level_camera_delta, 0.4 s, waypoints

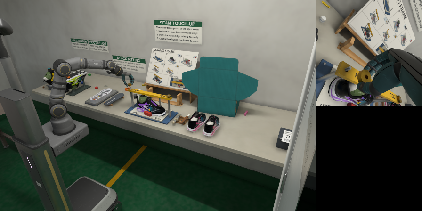R -260 696 1611, 19 98 -7, 77 -11 63, 24, tips 12 19 104, 18 55 105, 4 55 105. Base. Camera 922, -3 48 87, 100 7 0

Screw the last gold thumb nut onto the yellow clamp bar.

R501507517500500501485t501514497i499491497m500496499 B500500500
